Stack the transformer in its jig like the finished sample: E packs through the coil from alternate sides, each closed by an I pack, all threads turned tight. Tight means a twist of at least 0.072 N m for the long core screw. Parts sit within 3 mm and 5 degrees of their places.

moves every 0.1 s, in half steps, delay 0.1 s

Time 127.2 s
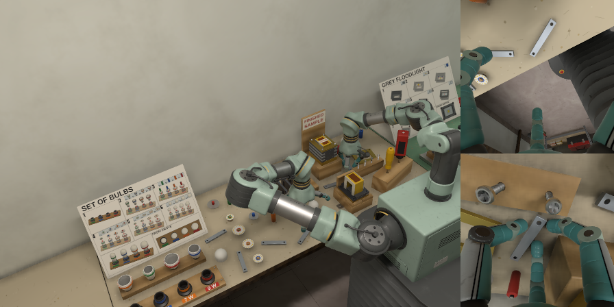C539 R595833613501600499400500490030t500477646i519512646m480511646e649746577 L531799518500600500590500544142t500612626i561465647m438464647e485715471

hold
hold
hold
Rt500504500i496497500m504498500
hold
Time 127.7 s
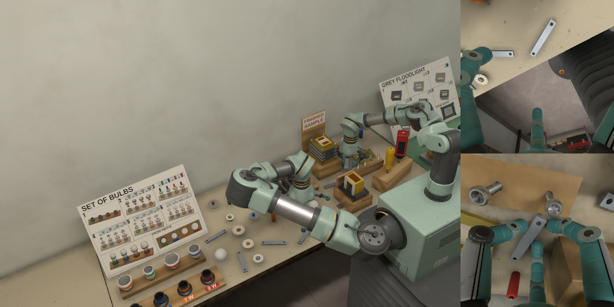C539 R595833613500600500400500490026t500479646i518511647m482510646e650746577 L531799518500600500590500544142t500612626i561465647m438464647e485715471

Rt500504500i496497500m504498500
Rt500499500i496497500m504498500
Rt500499500i496497500m504497500
Ri495497500m504497500
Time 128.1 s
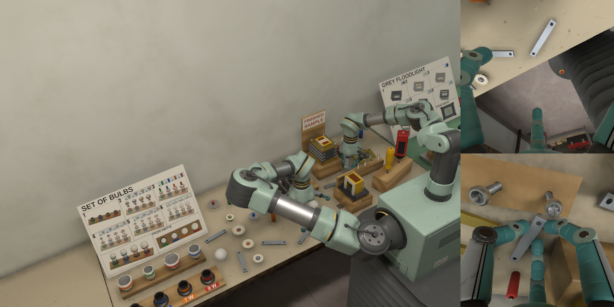C539 R595833613500600500400500490021t500479647i515509647m485509647e650746577 L531799518500600500590500544142t500612626i561465647m438464647e485715471

Ri495497500m504497500
Ri499499500m505497500
Rm505497500
Ri501500499m505496499
